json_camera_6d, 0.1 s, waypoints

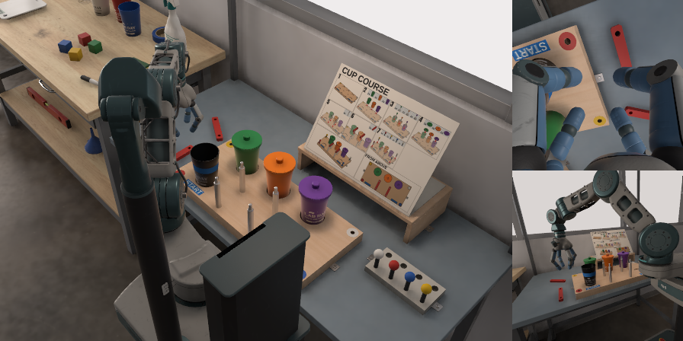R -241 -147 1758, 1 74 67, 34 -63 70, 56, tips 0 -38 157, 38 0 157, 0 37 157, -37 0 157. Base. Camera 1226, 0 -74 -68
{"arm": {"position": [-0.241, -0.147, 1.758], "rotation": [-0.940, -0.222, 0.259, 0.341, -0.632, 0.696], "gripper": 0.056, "thumb": [0.000, -0.038, 0.157], "index": [0.038, 0.000, 0.157], "middle": [0.000, 0.037, 0.157], "ring": [-0.037, 0.000, 0.157]}, "base": [0.000, 0.000, 0.000]}

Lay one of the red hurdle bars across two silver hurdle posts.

{"arm": {"position": [-0.255, -0.150, 1.769], "rotation": [-0.968, -0.166, 0.186, 0.249, -0.656, 0.713], "gripper": 0.056, "thumb": [0.000, -0.038, 0.157], "index": [0.038, 0.000, 0.157], "middle": [0.000, 0.037, 0.157], "ring": [-0.037, 0.000, 0.157]}, "base": [0.000, 0.000, 0.000]}
